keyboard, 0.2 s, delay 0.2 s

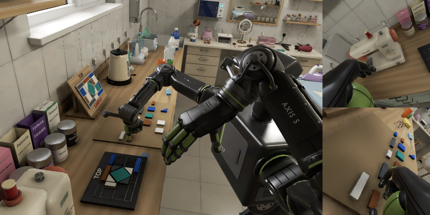R -97 704 962, 0 100 0, 12 0 99, 28, tips 16 17 107, 16 76 107, 7 44 74, -10 40 66, -21 39 60. L 93 341 431, 0 100 0, 98 0 20, 96, tips 15 12 123, 21 -106 124, 4 -106 125, -13 -107 122, -28 -104 102. Base. Camera 725, 4 48 87, 100 -7 0

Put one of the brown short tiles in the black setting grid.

-
